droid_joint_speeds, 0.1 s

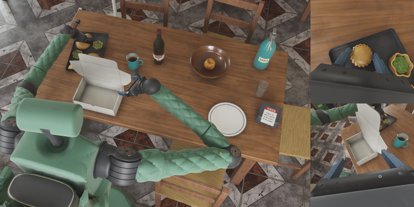R joints 45 55 -52 136 -106 54 -3, 584 -75 307, 25 75 -61, 95 -31 0, 110. L joints 46 29 -33 55 -122 52 -24, 1067 402 22, 58 -27 -77, -42 -91 0, 66. Torso joints 742. Base. Camera -309 -484 1809, 48 13 -87, 27 -96 0

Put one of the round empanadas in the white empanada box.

[0.00, 0.00, 0.00, 0.00, 0.00, 0.00, 0.00, 0.00, 0.02, 0.11, -0.02, 0.27, -0.04, 0.16, 0.21, 0.42, 0.002, 0.000, 0.000, 0.00]
